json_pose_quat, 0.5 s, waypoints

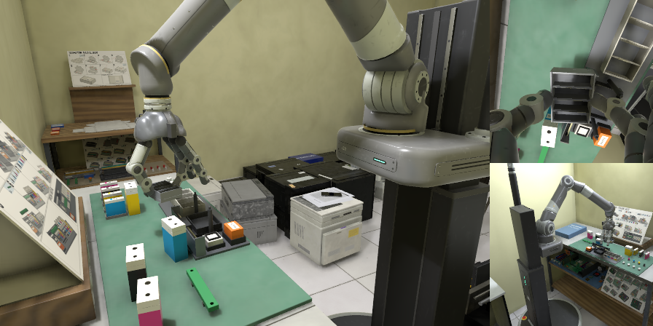R 599 -137 133, 4 1 -100, -92 -39 -4, 49, tips 0 -37 175, 30 101 173, 0 36 177, -30 101 174. Camera 650 627 394, -31 -91 -28, -94 33 -3
{"arm": {"position": [0.599, -0.137, 0.133], "rotation": [0.015, -0.834, 0.551, -0.014], "gripper": 0.049, "thumb": [0.000, -0.037, 0.175], "index": [0.030, 0.101, 0.173], "middle": [0.000, 0.036, 0.177], "ring": [-0.030, 0.101, 0.174]}}

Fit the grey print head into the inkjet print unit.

{"arm": {"position": [0.511, -0.112, 0.098], "rotation": [0.010, -0.754, 0.656, -0.008], "gripper": 0.034, "thumb": [0.000, -0.003, 0.163], "index": [0.030, 0.096, 0.176], "middle": [0.000, -0.016, 0.154], "ring": [-0.030, 0.095, 0.176]}}
